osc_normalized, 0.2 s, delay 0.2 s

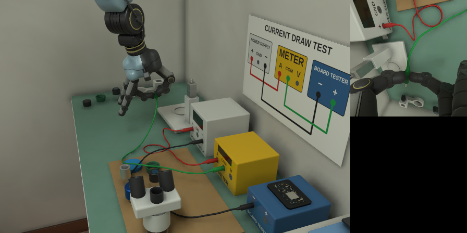R 778 -49 890, 35 -1 -94, -75 59 -29, 3, tips 0 -17 156, 30 116 164, 0 9 159, -30 115 165. Camera 101 -793 1321, 64 62 -45, 69 -72 -1

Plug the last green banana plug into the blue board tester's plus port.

[-0.133, -0.227, -0.002, 0.004, -0.039, -0.166, 1.00, 0.000, 0.000, 0.000, 0.000, 0.000, 0.000, 0.000, 0.000, 0.000, 0.000, 0.000, 0.000]
